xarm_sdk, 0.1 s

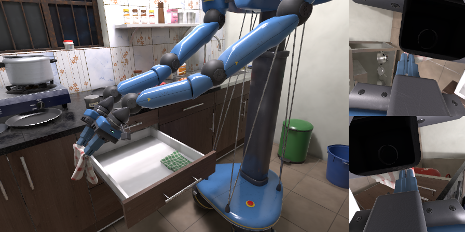R 845 -63 812, 69 31 -65, 65 11 75, 3. L 832 13 812, 76 -8 -65, -65 -11 -75, 2. Base. Camera 886 707 1182, -47 -80 -37, -86 52 -4
right.set_servo_cartesian([844.7, -63.3, 812.3, 130.7, -7.5, 108.0])
right.set_gripper_position(26)
left.set_servo_cartesian([832.5, 12.9, 812.4, -131.0, -7.6, -89.4])
left.set_gripper_position(18)
base.move(0.0, 0.0, 0.0)

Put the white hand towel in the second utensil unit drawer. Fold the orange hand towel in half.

right.set_servo_cartesian([844.2, -62.7, 791.8, 130.7, -7.5, 108.0])
right.set_gripper_position(49)
left.set_servo_cartesian([832.0, 13.5, 791.8, -131.0, -7.6, -89.4])
left.set_gripper_position(17)
